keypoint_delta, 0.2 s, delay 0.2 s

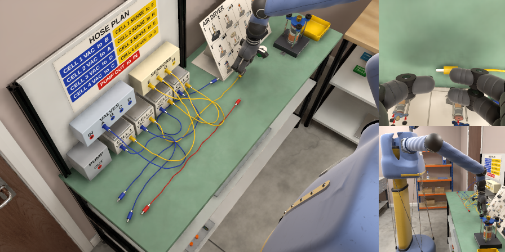R 254 1271 1176, -8 99 7, -63 0 -78, 18, tips 0 -21 159, 15 19 160, -15 19 160. Base. Camera 1319, 0 83 56, 100 0 0

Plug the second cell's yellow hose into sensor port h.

R504535502497500497503500504t500499499i500501500m500500500 B500500500
